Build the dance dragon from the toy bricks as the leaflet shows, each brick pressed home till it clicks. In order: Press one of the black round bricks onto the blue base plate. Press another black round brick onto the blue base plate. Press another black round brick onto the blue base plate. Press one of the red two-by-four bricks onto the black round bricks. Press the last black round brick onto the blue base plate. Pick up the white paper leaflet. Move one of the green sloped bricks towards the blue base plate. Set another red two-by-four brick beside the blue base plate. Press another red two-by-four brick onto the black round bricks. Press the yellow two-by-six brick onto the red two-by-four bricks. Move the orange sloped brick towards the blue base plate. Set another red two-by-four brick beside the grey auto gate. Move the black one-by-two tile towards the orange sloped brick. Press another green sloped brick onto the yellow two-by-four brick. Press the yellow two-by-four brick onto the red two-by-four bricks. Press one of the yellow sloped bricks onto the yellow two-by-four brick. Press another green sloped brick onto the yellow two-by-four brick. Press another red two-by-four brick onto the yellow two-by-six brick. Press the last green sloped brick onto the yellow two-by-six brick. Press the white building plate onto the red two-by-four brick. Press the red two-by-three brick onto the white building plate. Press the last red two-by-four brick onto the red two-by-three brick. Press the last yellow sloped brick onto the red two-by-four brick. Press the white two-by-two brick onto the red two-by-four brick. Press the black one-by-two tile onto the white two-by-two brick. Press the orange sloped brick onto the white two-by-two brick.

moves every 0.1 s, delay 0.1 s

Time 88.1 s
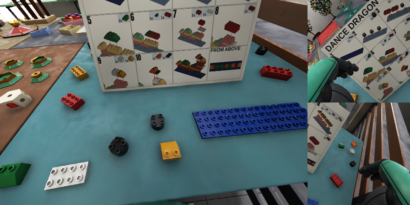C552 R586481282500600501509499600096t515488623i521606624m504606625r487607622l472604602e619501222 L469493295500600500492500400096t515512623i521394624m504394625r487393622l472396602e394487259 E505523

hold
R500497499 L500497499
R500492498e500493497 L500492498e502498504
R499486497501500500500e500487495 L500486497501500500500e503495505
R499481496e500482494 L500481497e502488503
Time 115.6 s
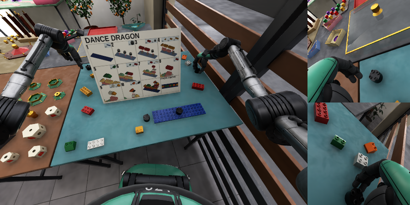C555 R570600391500600501467499594030t515521625i524566626m506566626r490540566l479539560e578557284 L387588387500600501553500415059t515490625i523416625m506416625r490460566l479461560e398553282 E503544

Rt500502499i500494499m500499499
R500498500t500506499i500497499m500497499
R500495500t500514497i499495498m500494497r500500498l500500498
R500484499t501521495i498493498m500491497r500500497l500500497
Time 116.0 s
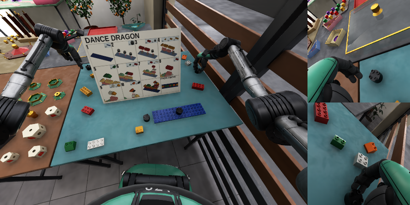C555 R570600391500600501467499594027t515522625i524563626m506564626r490540566l479539560e578557284 L387588387500600500553500415059t515490625i523416625m506416625r490460566l479461560e398553282 E503544

R500476495t501517496i499493498m499492497r500500497
R499477478500498500500r500500497l501500497
R499485458500496500500t502517495i499492497m499491496r500500497
R498491445500494500500t502518495i498491497m500490496r500500497l501501498
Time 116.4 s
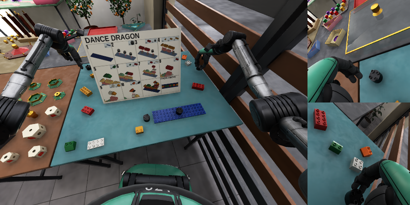C555 R570592385500600502465498594025t515524624i524563626m506564626r490540562l479539556e585562278 L387588387500600500553500415059t515490625i523416625m506416625r490460566l479461560e398553282 E503544

R497493442500493500500t502520495i498490497m500489496r500500497l500500498
R491495442499491500500t502521494l500500498
R484495444498487500500r500501497l500500498
R474495451498482501500l500501498
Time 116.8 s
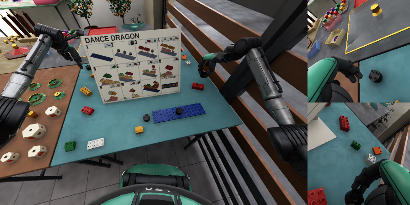C555 R566589362501600503455498589024t515524624i524563625m506564626r490540559l479539553e596571261 L387588387500600500553500415059t515490625i523416625m506416625r490460566l479461560e398553282 E503544

R466495458499478501500
R457496466499474501500r499501499l500501499
R451495472499471500500
R448496477498469500500
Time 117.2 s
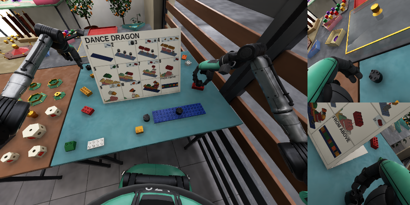C555 R549587344501600503425499566024t516524624i524563625m506564626r490542557l478541552e597573258 L387588387500600501553500415059t515490625i523416625m506416625r490460566l479461560e398553282 E503544

R448499480499470500500m500489495r500501499l500501499
R458503485499475501500
R469507489499482501500
R484506494499490501500
